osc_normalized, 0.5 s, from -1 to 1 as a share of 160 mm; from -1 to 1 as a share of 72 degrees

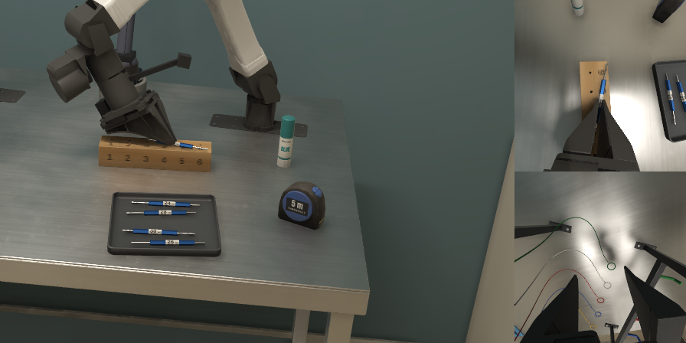R 308 -299 977, -5 -3 -100, 4 100 -3, 75. L 297 158 905, 5 52 -85, 100 -9 1, 7. Camera 1689 395 1531, -90 -5 -43, -10 99 9

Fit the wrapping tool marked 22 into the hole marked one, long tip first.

[0.000, 0.000, 0.000, 0.000, 0.000, 0.000, -1.00, -0.044, -0.063, 0.272, -0.183, -0.136, 0.102, 1.00]
